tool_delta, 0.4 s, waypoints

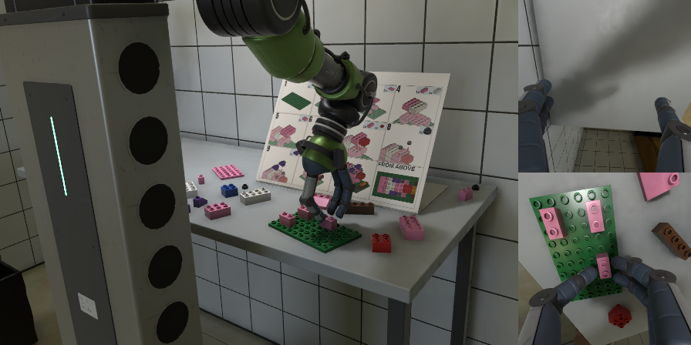R 111 359 836, 5 100 5, 83 -7 55, 19, tips 0 -18 145, 12 17 147, -12 18 147. L -366 196 1485, 0 100 0, -62 0 -79, 126, tips 0 75 145, 12 -74 147, -12 -74 147. Base. Camera 1138, -2 31 95, 100 6 0

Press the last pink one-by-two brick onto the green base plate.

R456538471501494543547t500476501i500524499m500523500 L500500500500500500500 B500500500
